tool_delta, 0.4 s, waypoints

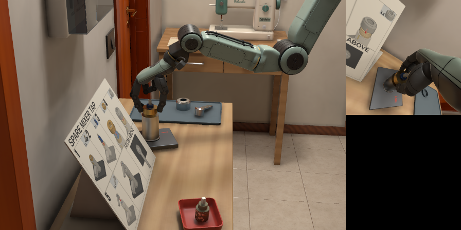R -72 658 1551, 0 100 -1, -98 0 19, 41, tips 19 26 149, 31 86 150, 8 86 149, -13 51 67. Base. Camera 790, 0 41 91, 100 0 0

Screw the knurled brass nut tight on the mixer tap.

R500501500500499563485t503516497i499491498m500494498r500500500 B500500500
